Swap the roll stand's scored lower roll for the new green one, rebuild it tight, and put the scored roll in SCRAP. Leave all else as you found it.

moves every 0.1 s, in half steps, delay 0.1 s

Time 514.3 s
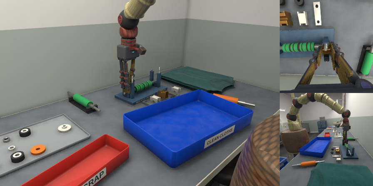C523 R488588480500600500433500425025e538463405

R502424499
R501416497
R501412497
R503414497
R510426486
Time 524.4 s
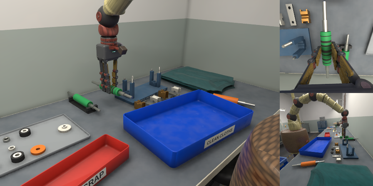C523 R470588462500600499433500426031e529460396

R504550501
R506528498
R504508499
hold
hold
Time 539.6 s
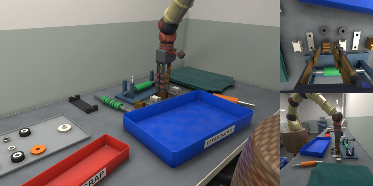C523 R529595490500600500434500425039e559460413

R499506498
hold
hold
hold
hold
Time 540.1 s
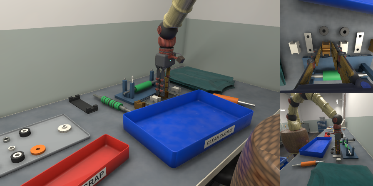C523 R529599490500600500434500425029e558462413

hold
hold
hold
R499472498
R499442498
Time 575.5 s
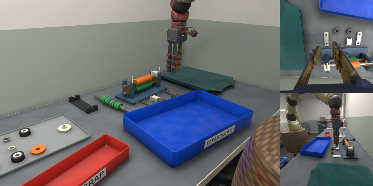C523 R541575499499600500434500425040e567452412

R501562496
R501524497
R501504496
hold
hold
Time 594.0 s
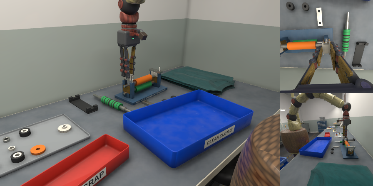C523 R488575480500600499433499426024e541456402

R501526496
R501522497
R501520497
hold
R501502497
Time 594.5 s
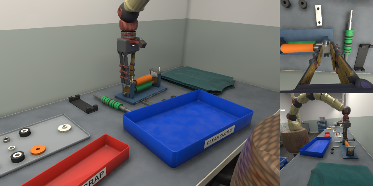C523 R488582480500600500434500425024e539459404

hold
hold
R503498497500500500515
hold
hold
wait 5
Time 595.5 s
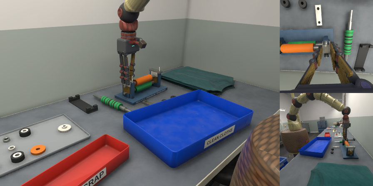C523 R488582480500600501434500425025e539459404

hold
hold
hold
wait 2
R502470499
R502444499
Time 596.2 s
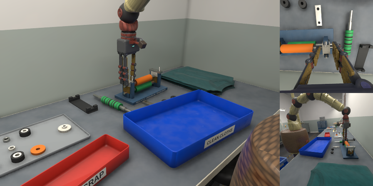C523 R488582480500600500434500425040e539459403

R506418498
R517420489
R539438479
R566466465
R589490453
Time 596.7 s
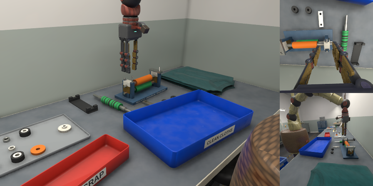C523 R491566478500600501434501425040e543449399

R599502449
R584526457
R559554470
R529588485
R511604494
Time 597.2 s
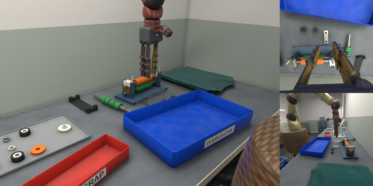C523 R512570468499600501434500425040e554439393

R503590497
R501560497
R501526497
hold
hold
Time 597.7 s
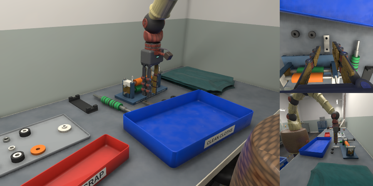C523 R513590467500600500434500425040e551449399

hold
hold
hold
R499496498
hold
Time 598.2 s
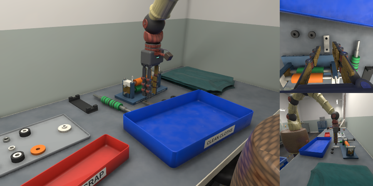C523 R513590467500600500434500425040e551449399

hold
hold
R502512499
R502526499
R501540497
R500542500
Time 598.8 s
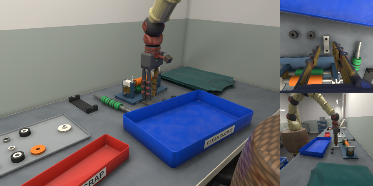C523 R513595467500600500434500425040e550452401

R502538499
R502530499500500500473
R502514499
R501504497
R501498497
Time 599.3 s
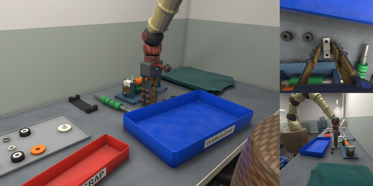C523 R513602467500600500434500425037e548457403

hold
hold
hold
hold
hold
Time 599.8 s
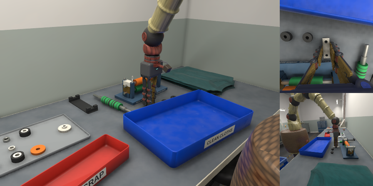C523 R513602467500600500434500425022e548457403

R502472499
R502442499
R500404500
R501382497
R499372498
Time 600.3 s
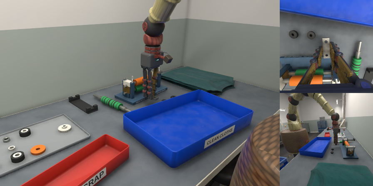C523 R513590467500600501434500425021e550451400

R498376501
R488400507
R471428515
R441464530
R414486546
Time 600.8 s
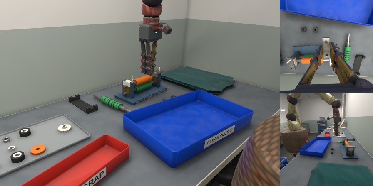C523 R509565469500600500434500425021e553438393

R405500549
R412504545
R443516529
R471526515
R494520502
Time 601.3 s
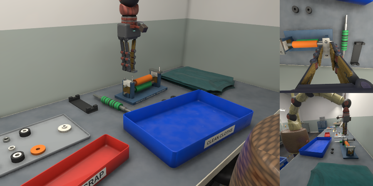C523 R488568480501600499434500425021e542452400

hold
R502496499501502502500
R502496499
hold
R502500499
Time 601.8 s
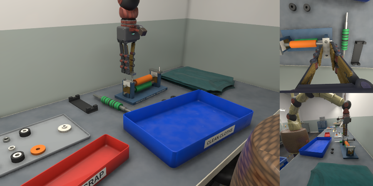C523 R488570480500600500433500426021e541454401

R501506497
R501512497
R501518497
R502522499
R504522499
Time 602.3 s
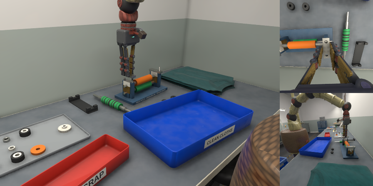C523 R488574480500600500433500426021e540455402

R502520499
R501518497
R501512497
hold
R504498499
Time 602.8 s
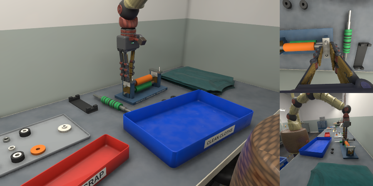C523 R488579480500600500433500426021e540458403

hold
hold
R502498499500500500515
R502496499
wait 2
R501496497
hold
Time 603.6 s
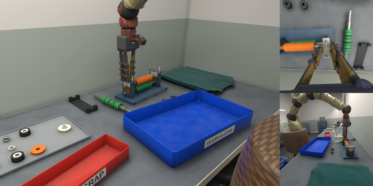C523 R488579480500600500433500426032e540458403

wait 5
R504496499
hold
hold
R503496497
hold
hold
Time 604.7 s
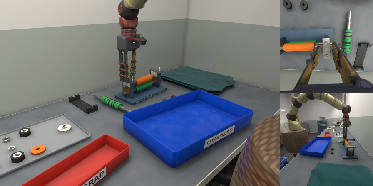C523 R488579480500600500433500426036e540458403

R502472499
R504448499500500500506
R510428498
R525432493
R557452486
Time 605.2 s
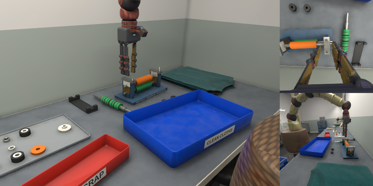C523 R489569480500600500433500426036e541453401

R585478478
R608494474
R616496473
R618498472
R611506473
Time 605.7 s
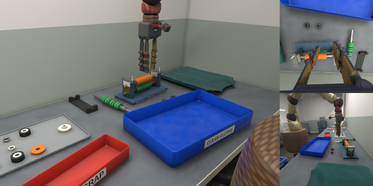C523 R512565475500600500433500426043e553440396

R588528479499498498500
R562554484
R531584491
R511598496
R501586497500500500500
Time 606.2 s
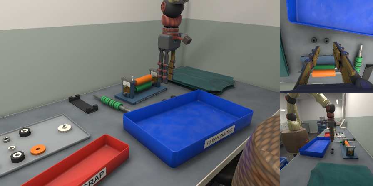C523 R529578471500600500434500425042e561439396

R501558497
R501524497
R501504496
hold
hold
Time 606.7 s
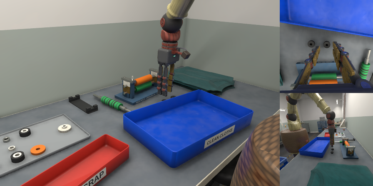C523 R529589471500600500434500425042e560447401

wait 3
R499496498
hold
hold
R499510498
R497526499
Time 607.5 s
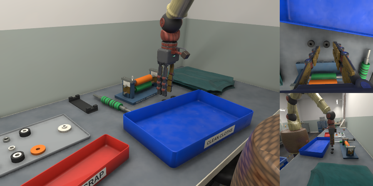C523 R529589471500600500434500425042e560447401

R499540496
R499542498
R501538497
R501530497502500499474
R501516497
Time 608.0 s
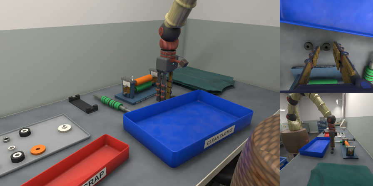C523 R529599471500600499434500425042e558453405

R501504497
hold
R501498497
hold
hold
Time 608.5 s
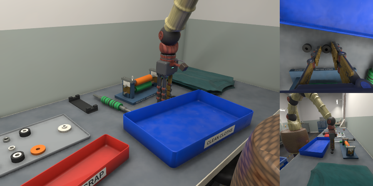C523 R529601471500600500434500425029e557454405

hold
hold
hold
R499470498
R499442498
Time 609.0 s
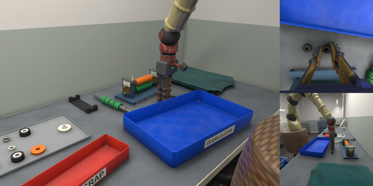C523 R529601471500600500434500425026e558454405

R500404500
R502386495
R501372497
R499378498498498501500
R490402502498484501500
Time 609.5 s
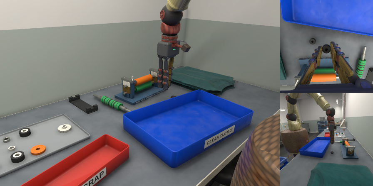C523 R529579471500600501434501425027e561440397

R480434503497464499500
R465466504499430498500
R455486504500402500500
R446494504500386500500
R445494507500382500500
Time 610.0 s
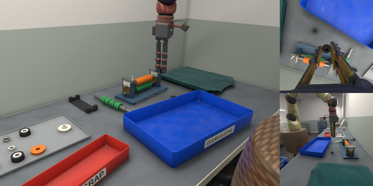C523 R522565472500600500473500404026e560435393

R444496505500382500500
R445496507501382502500
R447496506501382502500
R447496506501382502500
R447496506501384502500
